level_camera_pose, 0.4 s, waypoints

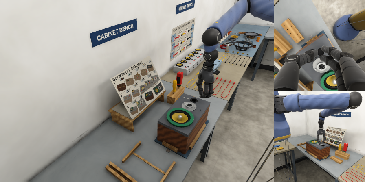R 377 648 893, -1 100 1, 23 1 -97, 6, tips 0 -15 175, 15 16 177, -15 11 177. Base. Camera 890, -3 56 83, 100 6 0
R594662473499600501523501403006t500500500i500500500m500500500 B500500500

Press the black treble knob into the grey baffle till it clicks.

R587663455499600500513500401000t500524487i500478490m500482492 B500500499
